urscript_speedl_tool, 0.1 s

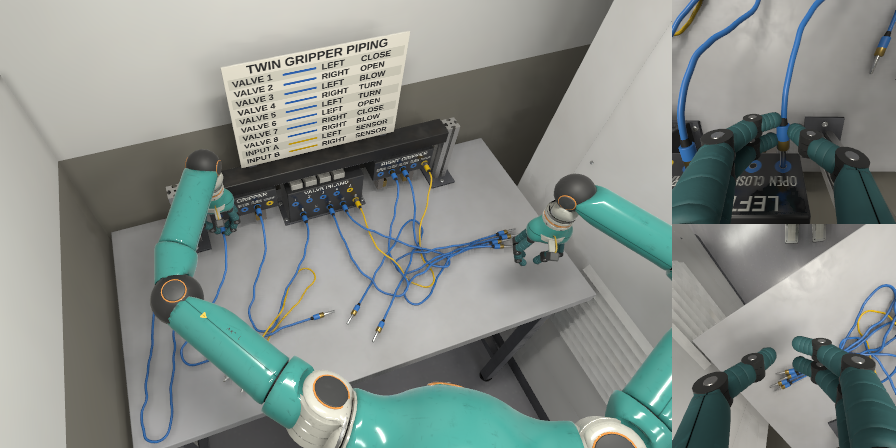R 467 925 564, 0 100 -1, -99 0 15, 15, tips 0 -16 146, 12 16 146, -12 16 147. L -268 996 685, -1 100 0, -96 -1 -29, 6, tips 0 12 145, 12 -11 146, -12 -13 147. Base. Camera 1128, 2 82 58, 100 -2 0

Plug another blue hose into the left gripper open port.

speedl(in_tool([0.000, 0.000, 0.000, 0.00, 0.00, 0.00]), a=5) # right
rq_move(224) # right
set_thumb([0.000, 0.000, 0.000]) # right
set_index([0.000, 0.000, 0.000]) # right
set_middle([0.000, 0.000, 0.000]) # right
speedl(in_tool([-0.023, 0.004, -0.001, 0.00, 0.00, 0.00]), a=5) # left
rq_move(255) # left
set_thumb([0.000, 0.000, 0.000]) # left
set_index([0.000, 0.000, 0.000]) # left
set_middle([0.000, 0.000, 0.000]) # left
set_base([0.000, 0.000, 0.00])
